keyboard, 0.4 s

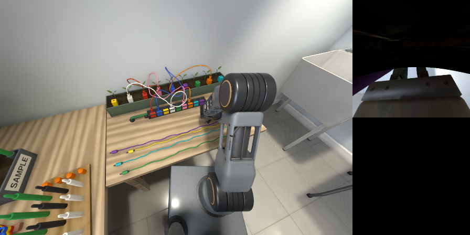R 321 576 443, 84 49 22, -32 12 94, 21. Base. Head 1 53. Camera 603, 0 80 60, 100 0 0

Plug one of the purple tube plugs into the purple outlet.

> f3 x21
